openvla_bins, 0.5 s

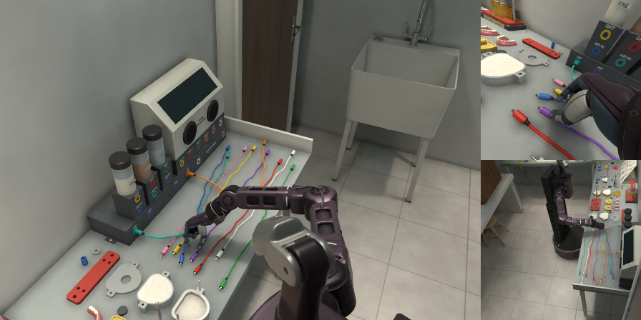R -145 262 1230, -13 96 27, -95 -19 23, 9, tips 12 24 104, 13 55 105, 5 37 63, -8 34 55, -18 33 50. Base. Camera 1012, 0 -79 -62

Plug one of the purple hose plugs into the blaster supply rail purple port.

144 123 135 91 139 153 29 128 128 128 128 128 128 128 128 128 128 128 128 128 128 128 128 128 128
